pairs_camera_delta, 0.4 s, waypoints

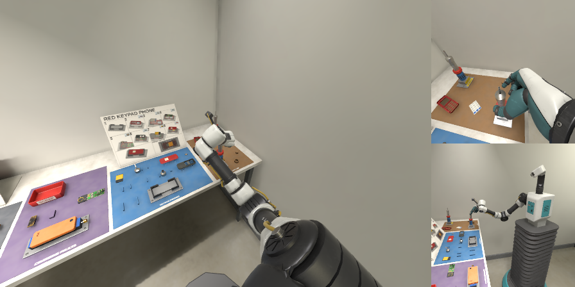R 29 -14 782, -29 28 91, 90 -24 36, 32, tips 15 14 124, 15 79 126, 7 44 74, -10 40 66, -21 39 59. Base. Head -43 35. Camera 638, 2 -80 -59

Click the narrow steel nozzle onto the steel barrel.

position x=+4 y=+32 z=-59 rotation rx=-0.4 ry=-0.5 rz=+0.7 grip=+1 thumb thumb_x=+0 thumb_y=+0 thumb_z=+0 index index_x=+0 index_y=+0 index_z=+0 middle middle_x=-1 middle_y=+0 middle_z=+1 ring ring_x=+0 ring_y=+0 ring_z=-1 little little_x=+0 little_y=+0 little_z=+0 | base forward=+0 left=+0 turn_left=+0.0
